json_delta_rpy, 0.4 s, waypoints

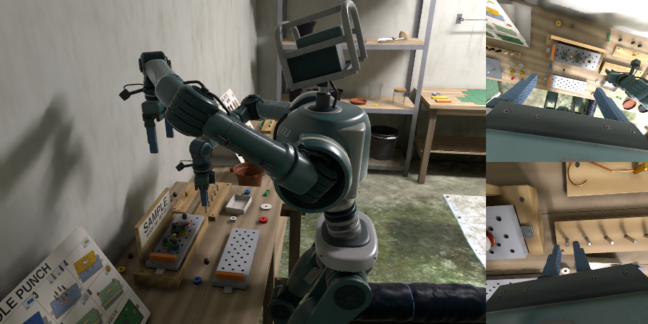R 434 -184 71, -1 -1 -100, 17 -99 0, 24. L 460 83 408, 0 0 -100, 0 -100 0, 110. Base. Camera 50 1035 781, 17 -90 -40, -98 -18 -2

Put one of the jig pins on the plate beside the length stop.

{"right": {"position": {"x": -0.9, "y": 0.0, "z": -26.7}}, "left": {"position": {"x": 0.0, "y": -0.1, "z": 0.0}}}
